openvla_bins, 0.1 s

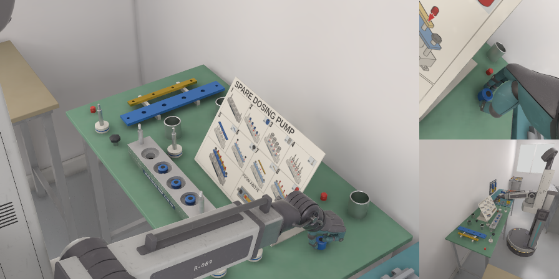R 300 271 1571, 2 78 63, 82 -37 44, 26, tips 15 25 123, 24 67 123, 7 65 123, -9 31 78, -18 32 70. Base. Camera 1220, -1 -78 -63

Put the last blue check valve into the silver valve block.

128 128 128 128 128 128 26 129 139 125 127 123 127 127 123 127 128 127 126 128 128 127 128 128 128
